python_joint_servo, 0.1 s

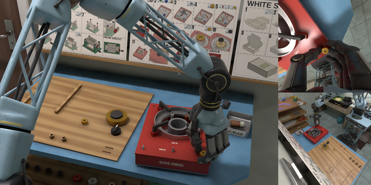R joints -8 44 -53 108 45 51 51, 595 -325 89, -1 0 -100, -48 -87 1, 20, tips 0 -21 176, 30 16 177, 0 22 179, -30 16 177. Torso joints 474. Camera -261 -446 857, 78 31 -55, 37 -93 0
arm.servo_j([-0.131, 0.774, -0.918, 1.893, 0.786, 0.892, 0.891])
arm.gripper.move(0.020)
arm.move_thumb(0.000, -0.021, 0.176)
arm.move_index(0.030, 0.016, 0.177)
arm.move_middle(0.000, 0.022, 0.179)
arm.move_ring(-0.030, 0.016, 0.177)
torso.move(0.474)

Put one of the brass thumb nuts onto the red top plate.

arm.servo_j([-0.175, 0.825, -0.998, 1.893, 0.865, 0.941, 1.268])
arm.gripper.move(0.004)
arm.move_thumb(0.000, -0.019, 0.175)
arm.move_index(0.030, 0.017, 0.177)
arm.move_middle(0.000, 0.016, 0.177)
arm.move_ring(-0.030, 0.017, 0.177)
